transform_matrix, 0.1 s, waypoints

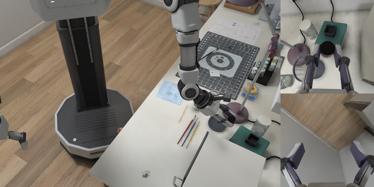R 680 -247 277, 0 0 -100, 0 100 0, 96. L 654 509 157, 36 72 -60, 78 -58 -24, 29. Camera 1133 33 941, -65 17 -74, 24 97 1
right matrix: -1.000 0.000 -0.002 0.680 0.000 1.000 -0.001 -0.247 0.002 -0.001 -1.000 0.277; gripper: 0.096
left matrix: 0.521 0.776 0.357 0.654 0.376 -0.583 0.720 0.509 0.766 -0.241 -0.596 0.157; gripper: 0.029

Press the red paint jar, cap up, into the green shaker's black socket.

right matrix: -1.000 0.000 -0.001 0.679 0.000 1.000 -0.001 -0.248 0.001 -0.001 -1.000 0.276
left matrix: 0.357 0.879 0.316 0.668 0.554 -0.472 0.686 0.530 0.752 -0.070 -0.656 0.152; gripper: 0.000
